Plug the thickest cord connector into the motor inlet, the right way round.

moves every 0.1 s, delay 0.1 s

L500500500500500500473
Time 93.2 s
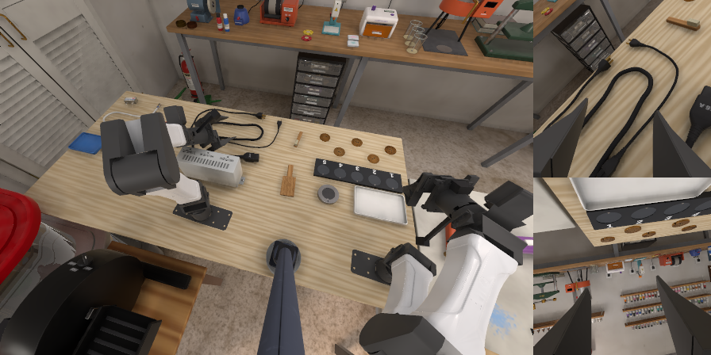C559 R612628315507548587400504506075 L468630382562549561536552422075

L501503502497500502500
L504506506493500504500
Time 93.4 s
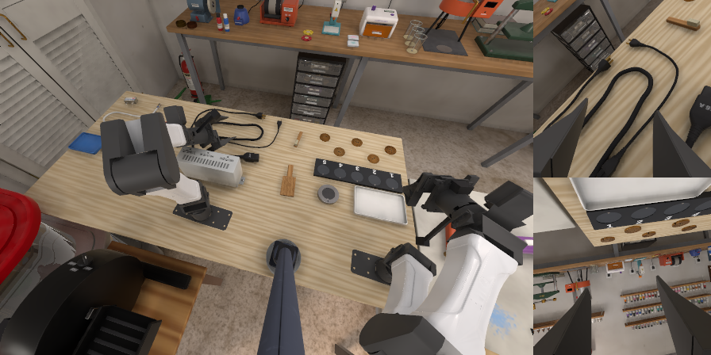C559 R612628315507548587400504506075 L469630382562549561536552422064

L507509511488500507500
L509511513486501509500
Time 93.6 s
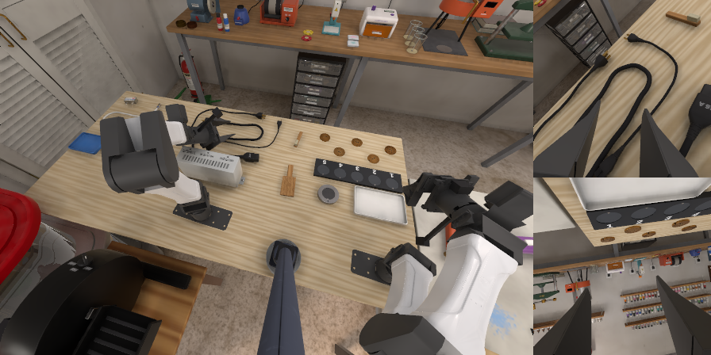C559 R612628315507548587400504506075 L469631383560554558534548419048

L510512511485501511500
L511513507484502512500
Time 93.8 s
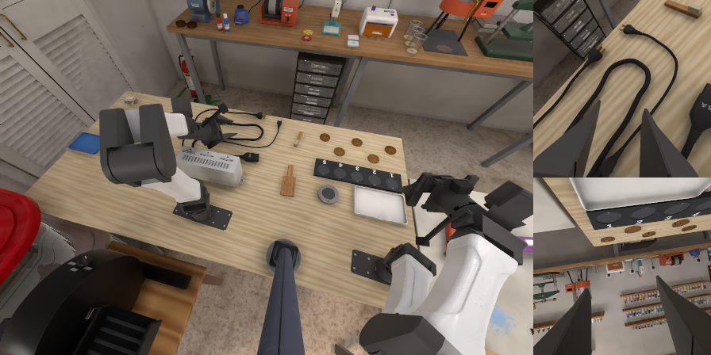C559 R612628315507548587400504506075 L471634386557564552531543415048

L511512503485503512500
L509511501486503513500
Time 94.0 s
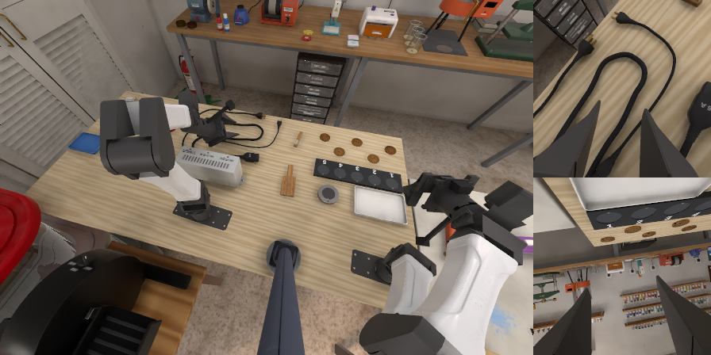C559 R612628315507548587400504506075 L474636387552573544526536410048

L509510499487504514500
L509509498487504515500
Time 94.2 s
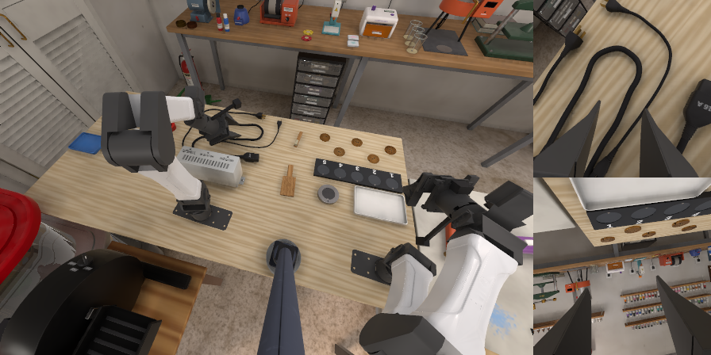C559 R612628315507548587400504506075 L475638387546581537521530407048

L508509496488505516500
L507508495489505516500
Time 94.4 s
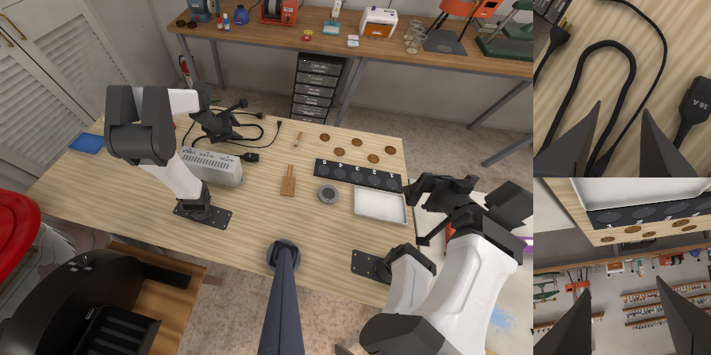C559 R612628315507548587400504506075 L477640386538588528516524404048

L506506494490506516500
L505504493490506516500
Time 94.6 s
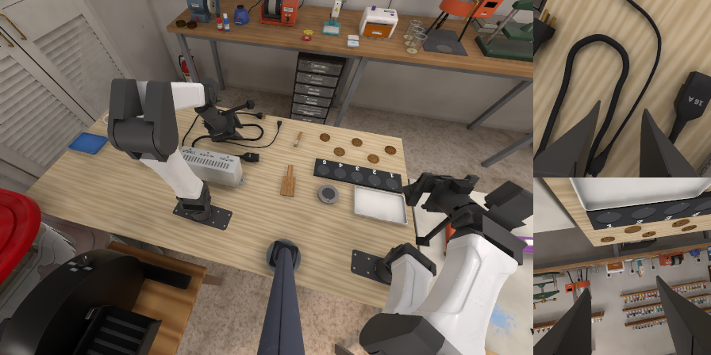C559 R612628315507548587400504506075 L478641385530593521510519402048

L504502492491507516500
L503500492491507517500
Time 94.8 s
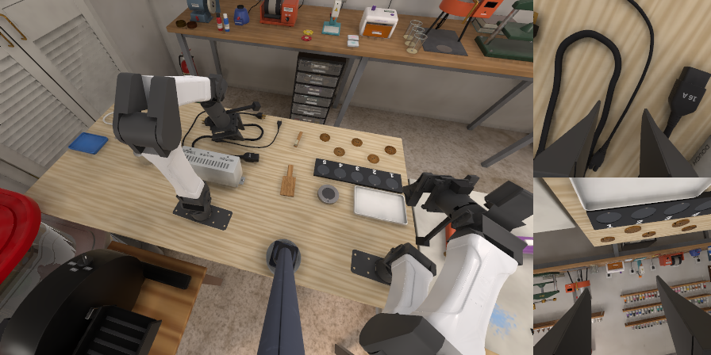C559 R612628315507548587400504506075 L479642383520597514504513401048

L503499492492507517500
L502498492493508517500
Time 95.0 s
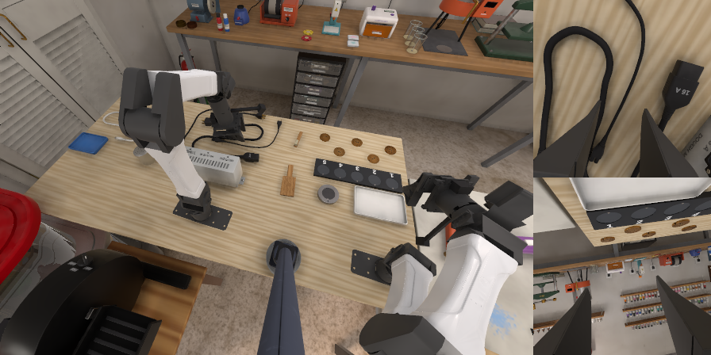C559 R612628315507548587400504506075 L480642382510599508498508400048

L501497492495507515500
L501497494496506512500
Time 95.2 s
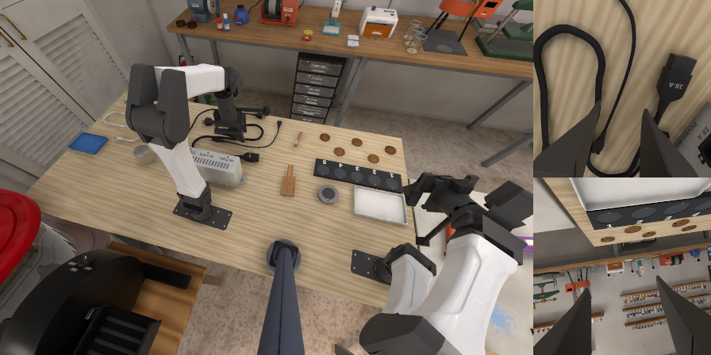C559 R612628315507548587400504506075 L480642380499600503492503400048

L500498497497504508500
hold
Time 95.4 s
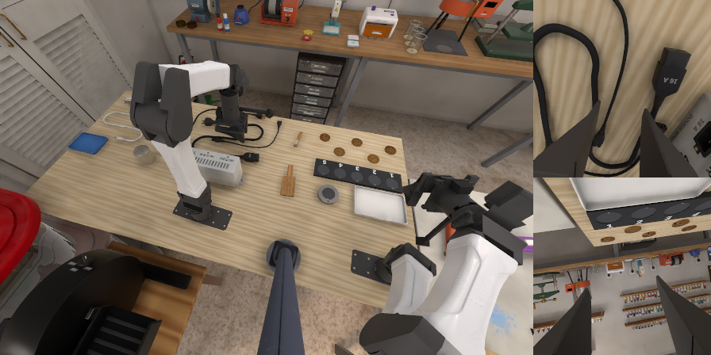C559 R612628315507548587400504506075 L481641379492600501488500401048

hold
hold
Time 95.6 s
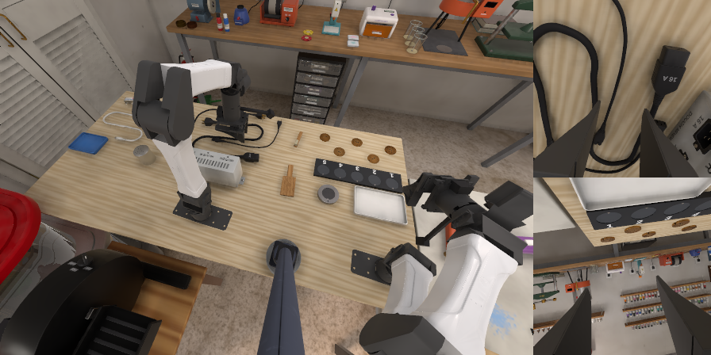C559 R612628315507548587400504506075 L480641378491600501487500401048

L505504490500499499500
L509508478500498498500
L510513467500496497500
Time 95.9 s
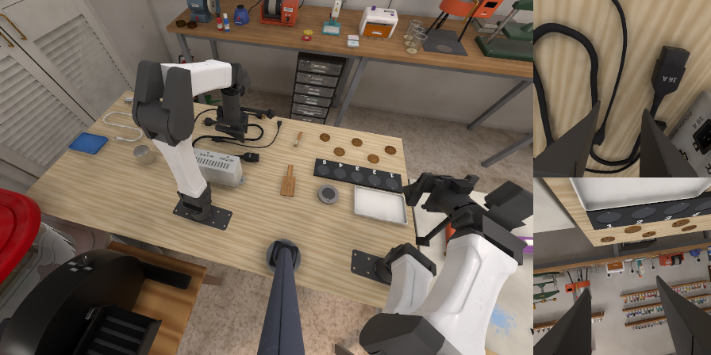C559 R612628315507548587400504506075 L481641378492600501488500401048

L510514465501495497500
L509517473
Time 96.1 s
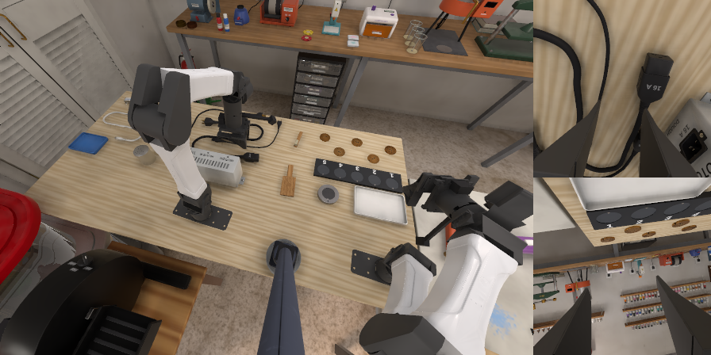C559 R612628315507548587400504506075 L483644371493600500490499401048

L507521483
L504523491499499499500
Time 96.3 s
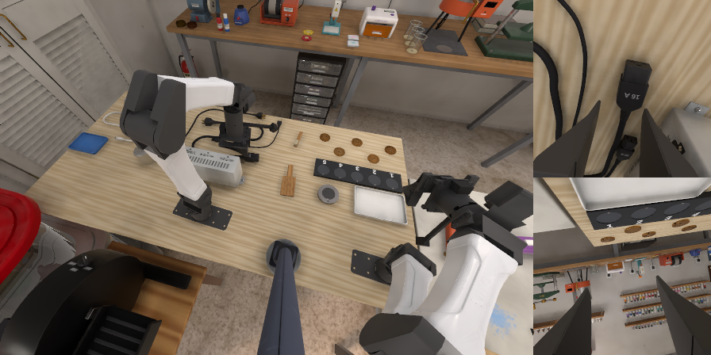C559 R612628315507548587400504506075 L484647365494600500492500400048

L501522494498499500500
L501518496
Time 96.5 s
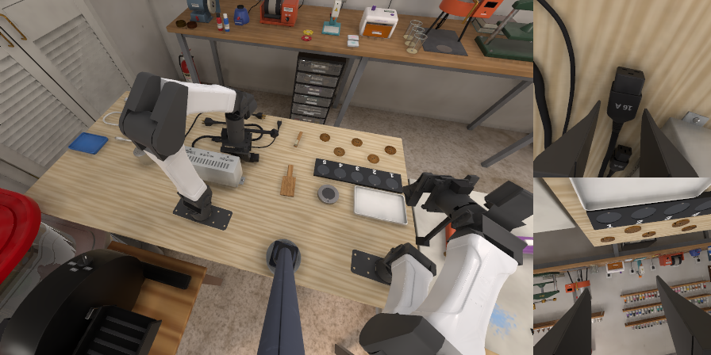C559 R612628315507548587400504506075 L485652364494600500493500400048

L501514496498500500500
hold
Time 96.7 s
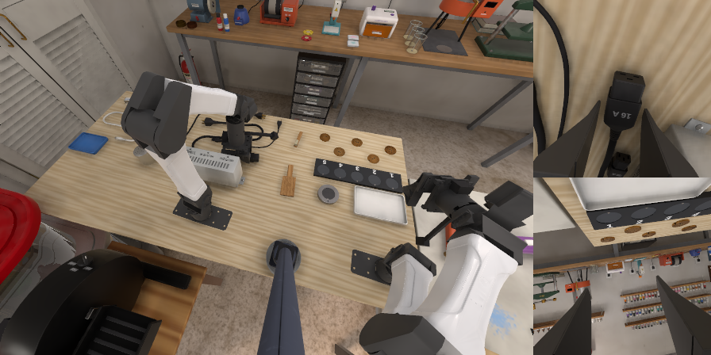C559 R612628315507548587400504506075 L485655364494600500493499400048

hold
hold
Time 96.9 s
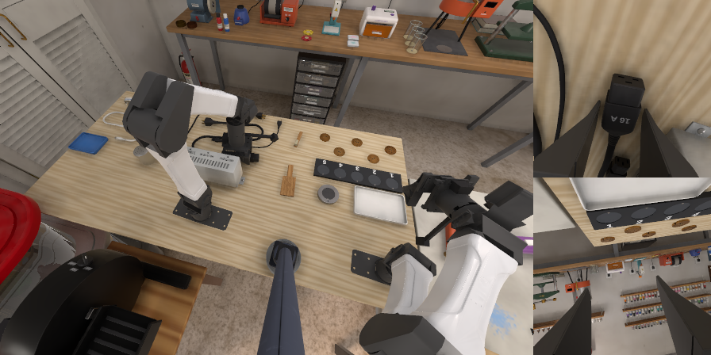C559 R612628315507548587400504506075 L485656363494600499493499400048

L501504497499500500460
L501504497499500500460
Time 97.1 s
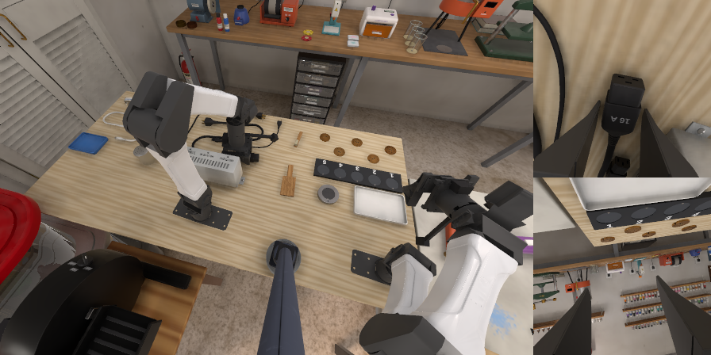C559 R612628315507548587400504506075 L485656363494600499493499400048

L501504498499500500460
L501504498499500500490
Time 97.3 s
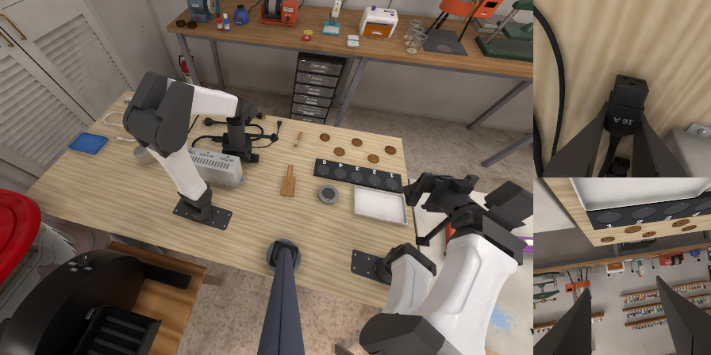C559 R612628315507548587400504506075 L485656363493600499493499400032

L501504498499500500490
L501504497499500500490
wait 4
L501486500502503501500
L501468501506506503500
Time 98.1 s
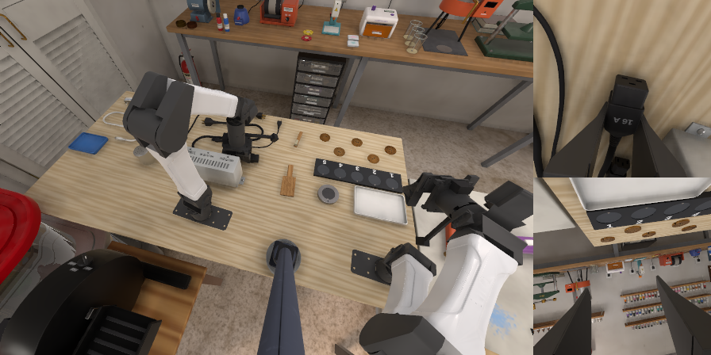C559 R612628315507548587400504506075 L485656363493600499493499400032

L501455502511509505500
L501451503515511507500
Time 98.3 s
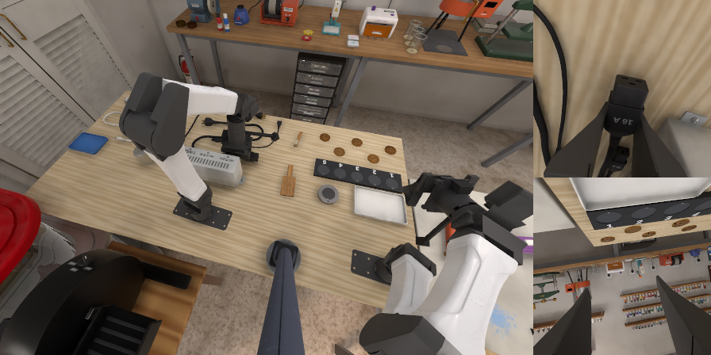C559 R612628315507548587400504506075 L484650362490599502488501401032

L499450501516512508500
L497451500516512508500
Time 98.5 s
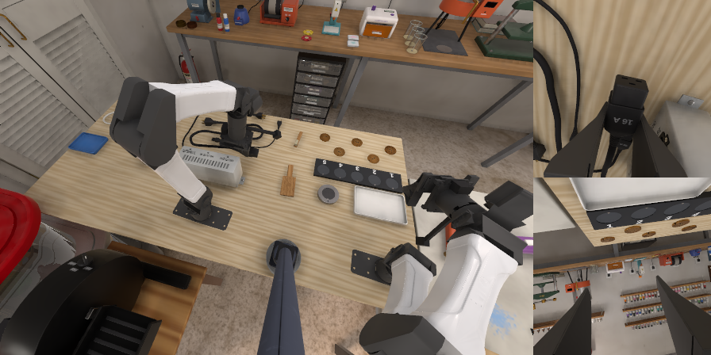C559 R612628315507548587400504506075 L485641362486598512481509402032

L496450500517513509500
L495449500517513509500
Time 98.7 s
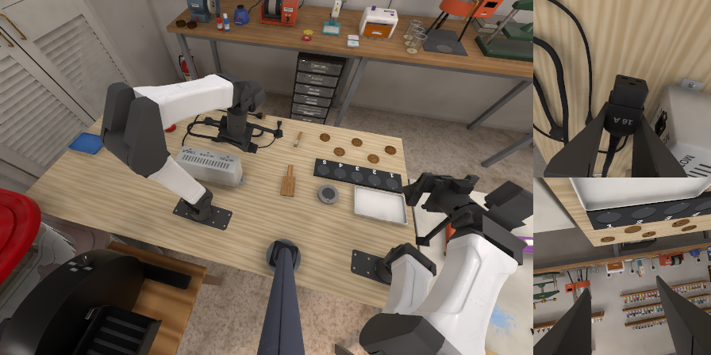C559 R612628315507548587400504506075 L484633361482596522473516405032

L492448500518512507500
L489448499520511505500
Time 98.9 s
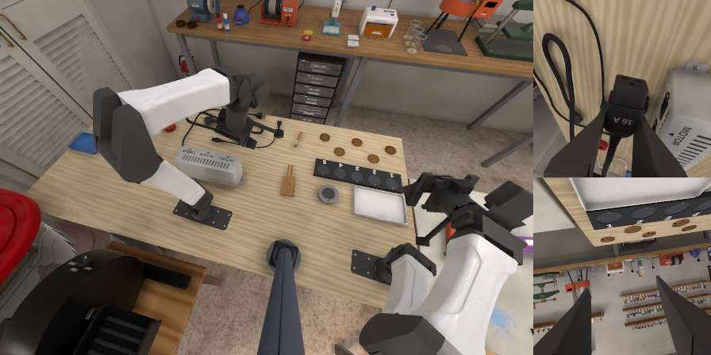C559 R612628315507548587400504506075 L483625361479592532463523410032

L486448500521511504500
L484447500521510504500
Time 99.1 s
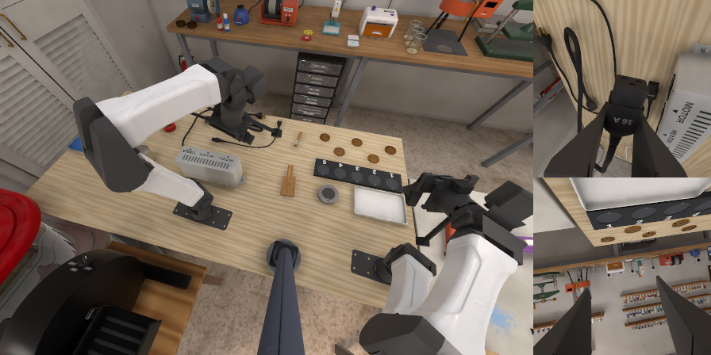C559 R612628315507548587400504506075 L481616360480588544456532416032

L483447500521510504500
L484448499521510504500
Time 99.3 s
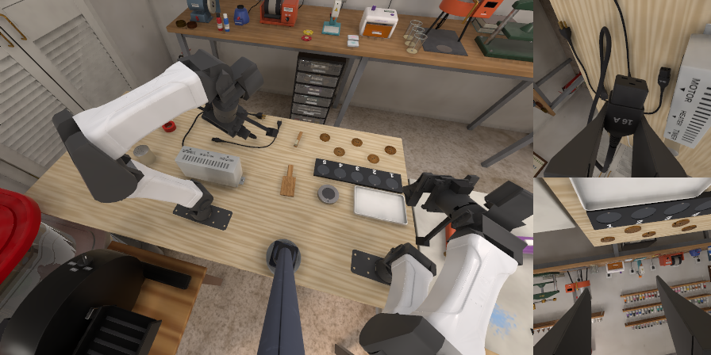C559 R612628315507548587400504506075 L478608359481582554449540423032

L484448500520511504500
L486449500519512505500
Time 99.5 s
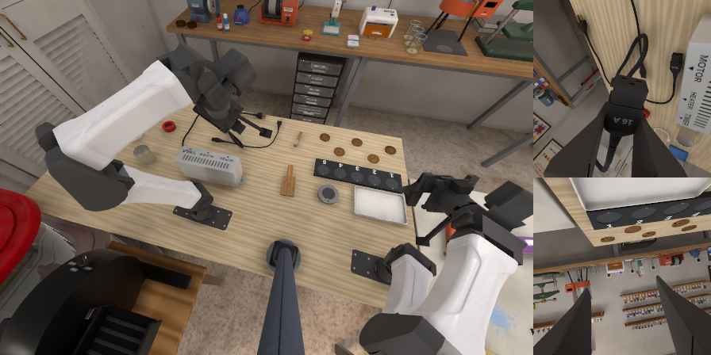C559 R612628315507548587400504506075 L476600358484575564442545432032

L489456501516513506500
L492463501512514507500
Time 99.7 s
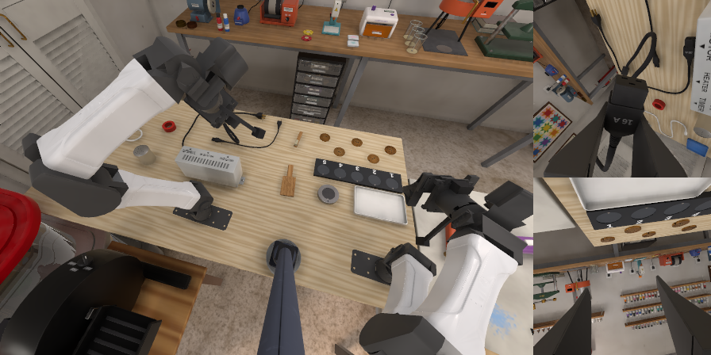C559 R612628315507548587400504506075 L474593357488569571434549442032

L493467502509514508500
L494468501509514508500
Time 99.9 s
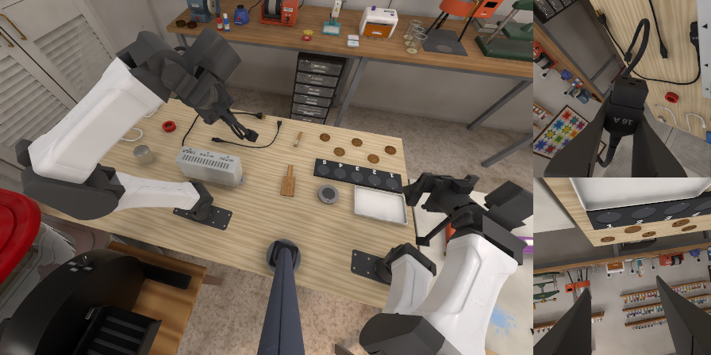C559 R612628315507548587400504506075 L472589356492566574425545451032

L492470500508514509500
L492472499507514510500
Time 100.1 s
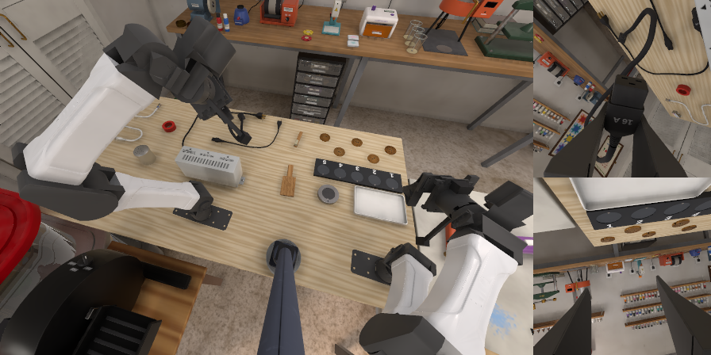C559 R612628315507548587400504506075 L471585355495565576417539461032

L494473500508514509500
L498475503508514507500
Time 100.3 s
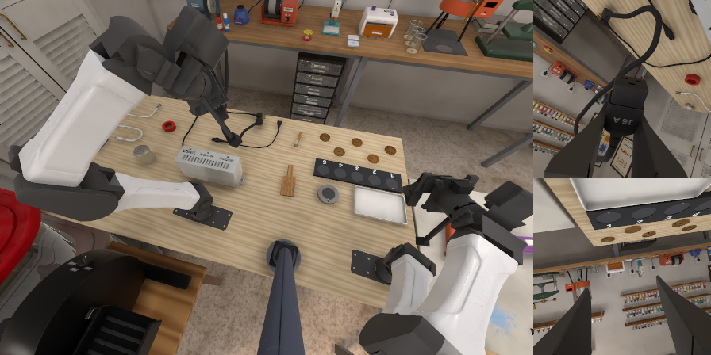C559 R612628315507548587400504506075 L470582354498564577410532471032

L501484506507515506500
L504490508506516505500
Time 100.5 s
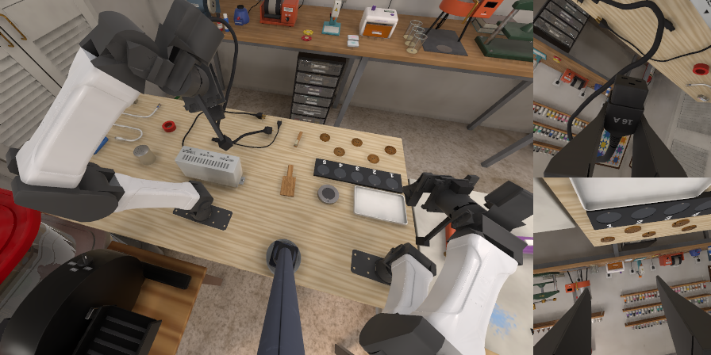C559 R612628315507548587400504506075 L469581353501563577405524482032

L506493510506516505500
L508496511506516505500
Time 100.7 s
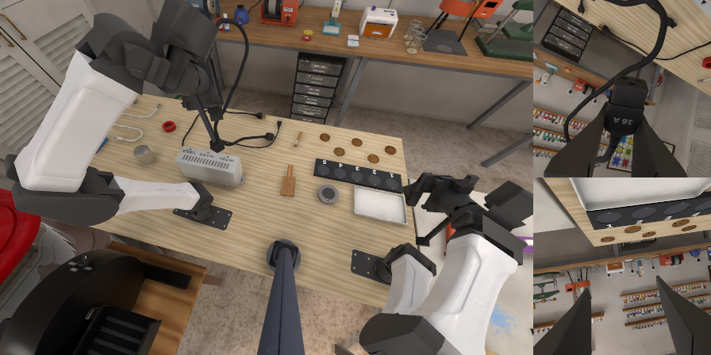C559 R612628315507548587400504506075 L469582353507564577402518494032

L510502513503515505500
L511511514500514505500
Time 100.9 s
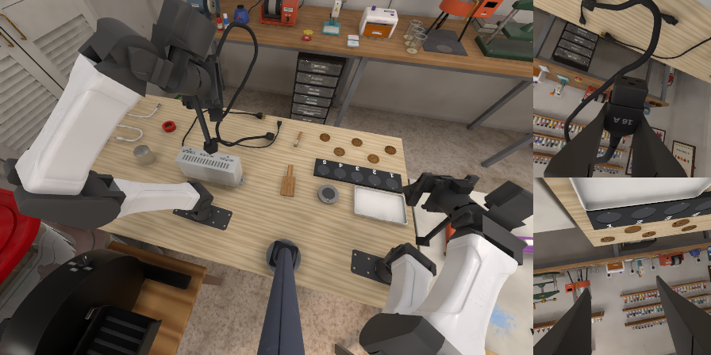C559 R612628315507548587400504506075 L470583354511565575401511506032

L511525516495510503500
L511538518490507502500
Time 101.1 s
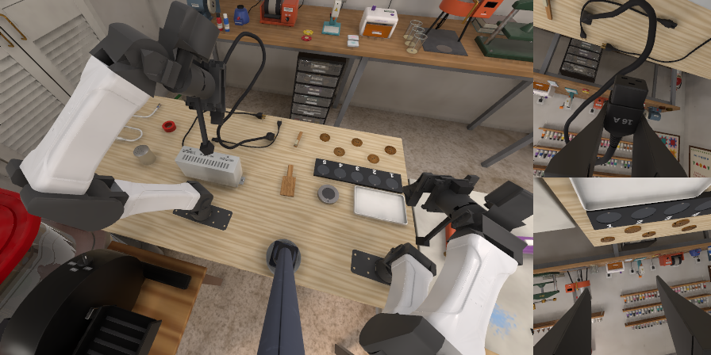C559 R612628315507548587400504506075 L471588355514569571401505515032

L511545519487505501500
L512547519486504500500
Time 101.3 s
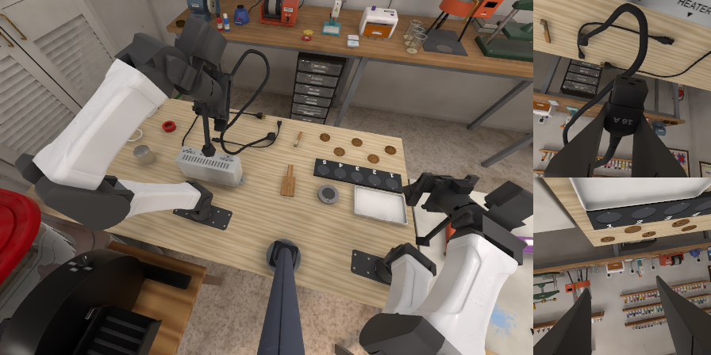C559 R612628315507548587400504506075 L471598357513578562402503518032

L510548518486503500500
L508549517485503501500
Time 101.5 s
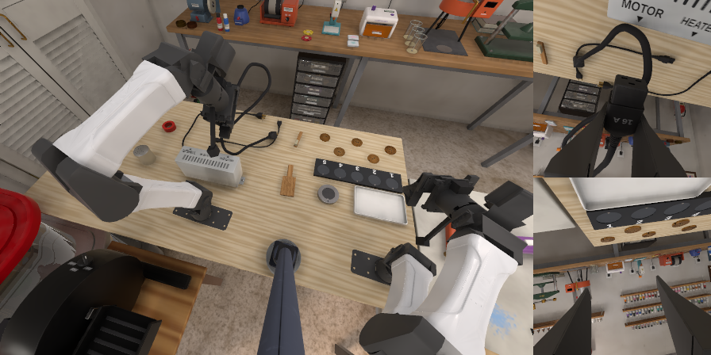C559 R612628315507548587400504506075 L473608359513585552402503520032

L506550516483503502500
L504551514482503502500
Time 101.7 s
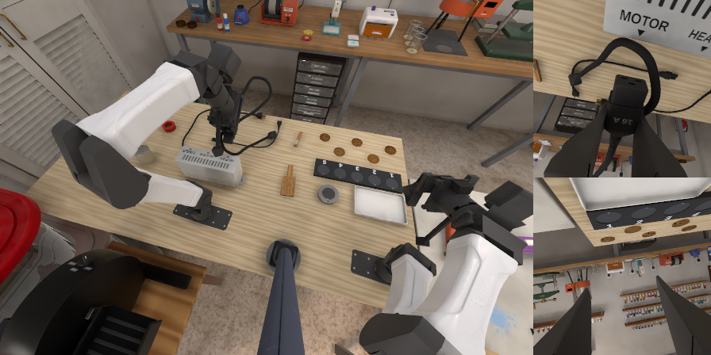C559 R612628315507548587400504506075 L474618362512590542402503521032

L502549509482502502500
L501546504483501502500
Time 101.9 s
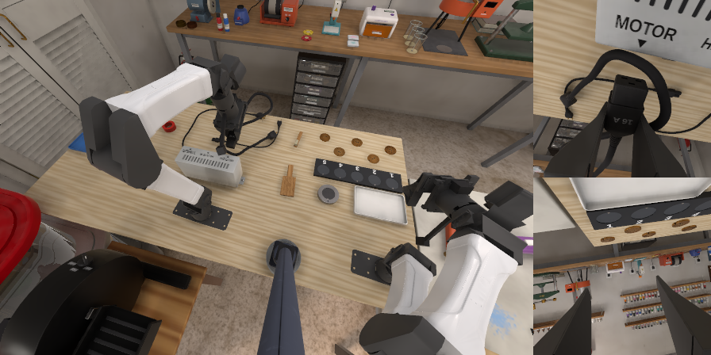C559 R612628315507548587400504506075 L474628364509595529402503522032

L502539501486501501500
L501530498489501500500
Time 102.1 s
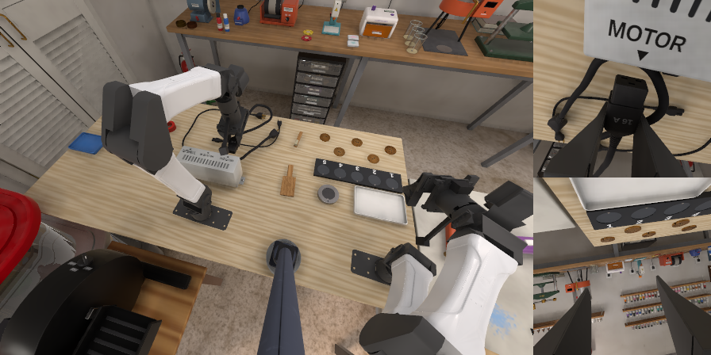C559 R612628315507548587400504506075 L474636365507598518402503522032

L501522497492501500500
L501516496494500499500
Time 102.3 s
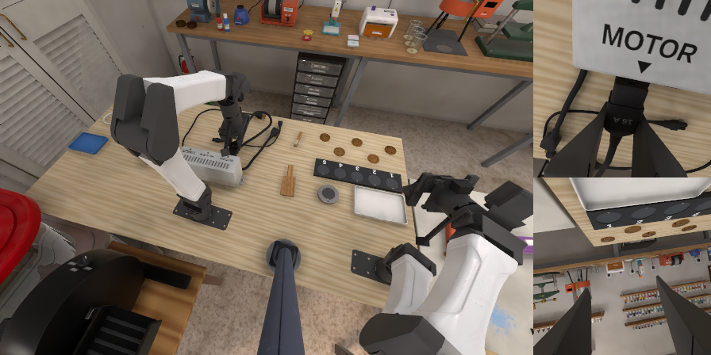C559 R612628315507548587400504506075 L473641364506599512402503522032

L501512497496500499500
L501508497
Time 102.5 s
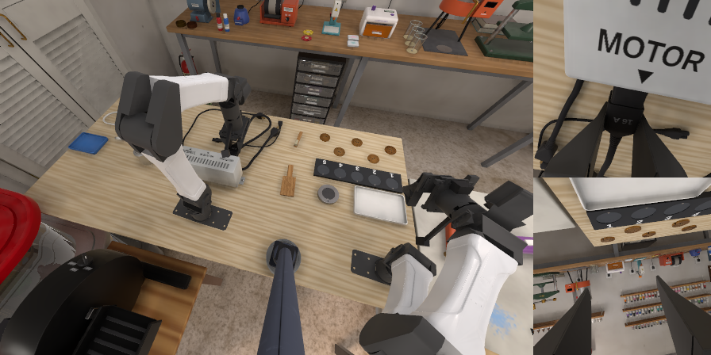C559 R612628315507548587400504506075 L473644363505600508402503521032

L502506498
hold
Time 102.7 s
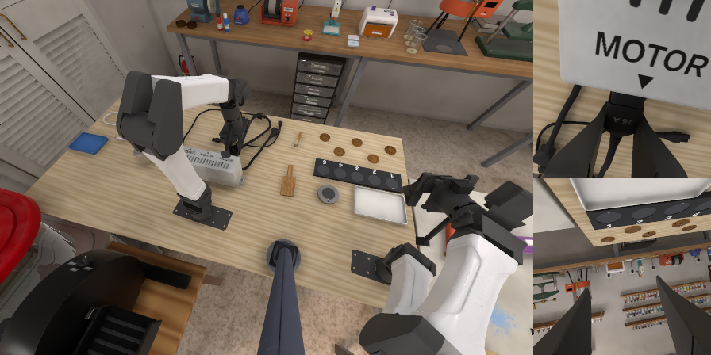C559 R612628315507548587400504506075 L473645363505600508402503521032

hold
hold
L503499496500501497500
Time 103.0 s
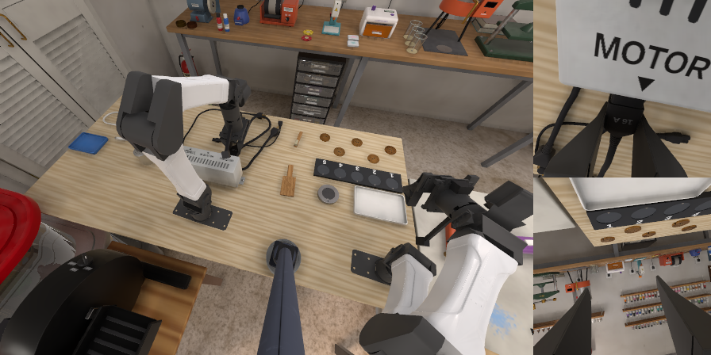C559 R612628315507548587400504506075 L473645363505600508402503521032

L505496494501502496500
L504495493502501496500
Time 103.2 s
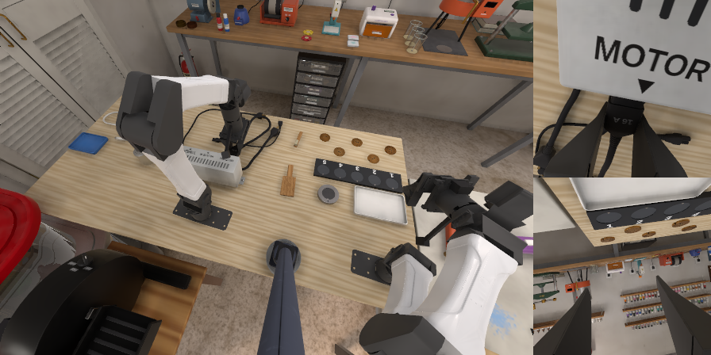C559 R612628315507548587400504506075 L473645362505600507402504522032

L504495493502500496500
L503496493501500497500
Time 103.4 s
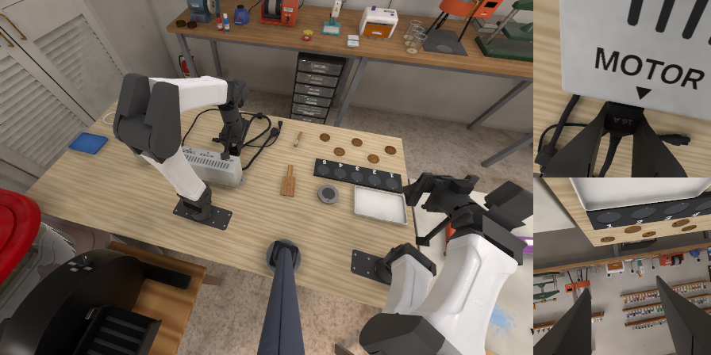C559 R612628315507548587400504506075 L473644361507599509402505522032

L502497493500500498500
L498498485496501500500
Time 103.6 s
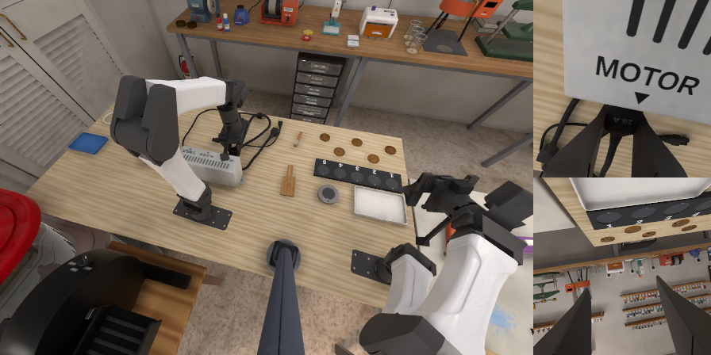C559 R612628315507548587400504506075 L473644361507599509402505521032

L494499475492501502500
L491498468489501503500
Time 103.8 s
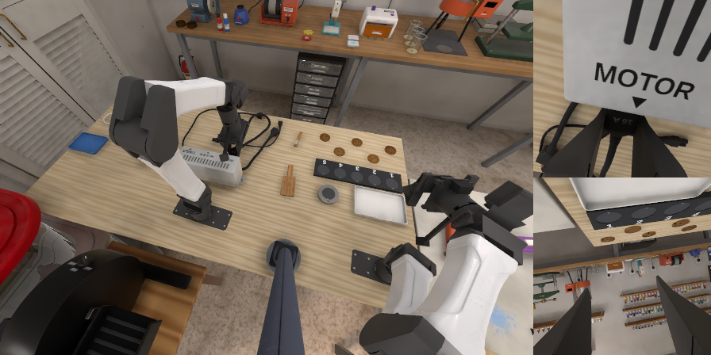C559 R612628315507548587400504506075 L473644360507599508402505521032

L489497460485501504500
L486496450480501506500
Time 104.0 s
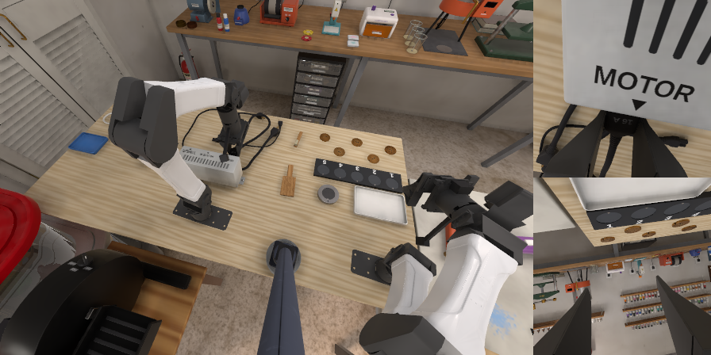C559 R612628315507548587400504506075 L473644359507599508402505521032

L483495443477501507500
L483494444477501507500
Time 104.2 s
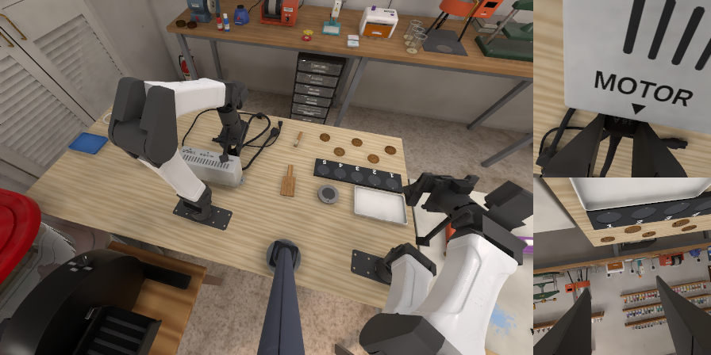C559 R612628315507548587400504506075 L472644358506600506402505521032

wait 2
L480492433471500508500
L476489419465498510500
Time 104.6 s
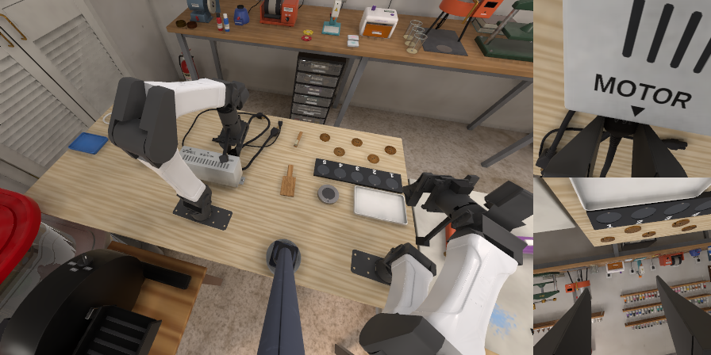C559 R612628315507548587400504506075 L472644358506600506402505521032

L472483405458497512500
L467478392452497514500
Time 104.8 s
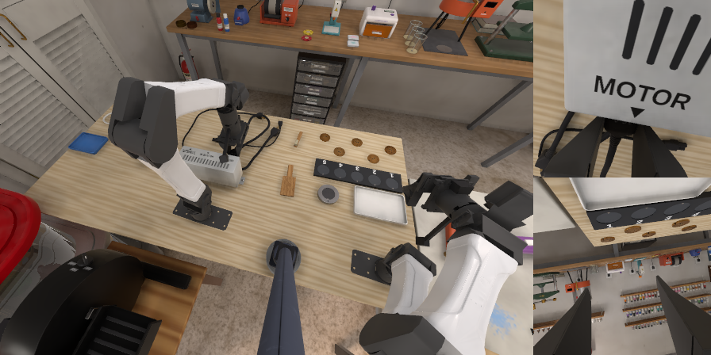C559 R612628315507548587400504506075 L472644357506600506402504521032

L465471382448496515500
L461466370442497517500
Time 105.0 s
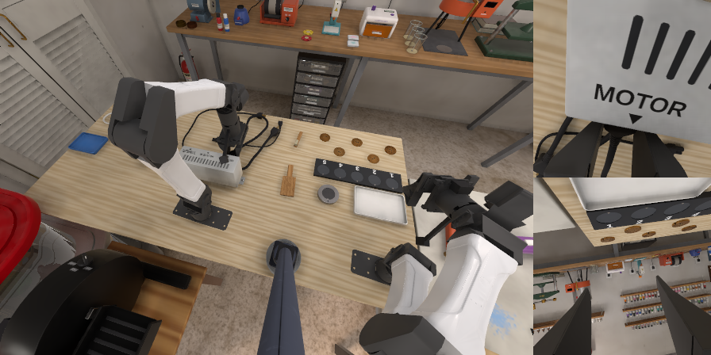C559 R612628315507548587400504506075 L471645356505600503402504519032

L460464367440502516500
L460463368440507514500
